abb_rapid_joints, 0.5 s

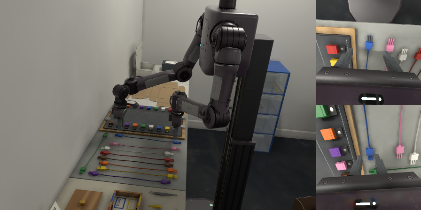R joints 21 1 -16 59 -30 -77 52, 518 -107 61, 0 0 -100, 13 99 0, 30. L joints 1 9 -63 90 -33 -81 88, 214 -67 61, 0 0 -100, 13 99 0, 77. Torso joints 935. Base. Camera 333 1305 852, -1 -91 -42, -100 -2 6
T_ROB_R: MoveAbsJ [20.8,0.6,-16.5,59.0,-29.6,-77.2,51.8], vmax, fine, tool0;
T_ROB_R: g_MoveTo 29.8;
T_ROB_L: MoveAbsJ [1.0,8.9,-62.6,90.4,-32.9,-81.4,88.2], vmax, fine, tool0;
T_ROB_L: g_MoveTo 77.1;
Set_torso [934.8];
Set_base [0.0,0.0,0.0];

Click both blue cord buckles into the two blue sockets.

T_ROB_R: MoveAbsJ [23.5,0.5,-20.6,50.0,-25.6,-70.1,50.3], vmax, fine, tool0;
T_ROB_R: g_MoveTo 30.0;
T_ROB_L: MoveAbsJ [4.1,9.2,-67.1,83.9,-28.9,-75.2,88.5], vmax, fine, tool0;
T_ROB_L: g_MoveTo 31.7;
Set_base [-0.1,0.1,0.0];
